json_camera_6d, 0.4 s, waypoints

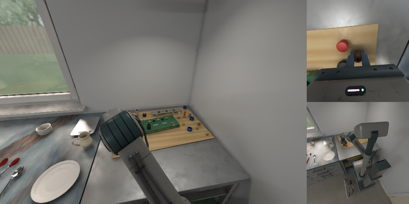R -211 283 761, 0 87 50, -97 11 -20, 19. Base. Camera 1540, 0 -88 -48
{"arm": {"position": [-0.211, 0.283, 0.761], "rotation": [0.228, 0.489, -0.842, -0.974, 0.111, -0.199], "gripper": 0.019}, "base": [0.000, 0.000, 0.000]}

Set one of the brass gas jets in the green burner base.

{"arm": {"position": [-0.201, 0.315, 0.703], "rotation": [0.314, 0.463, -0.829, -0.949, 0.148, -0.277], "gripper": 0.000}, "base": [0.000, 0.000, 0.002]}
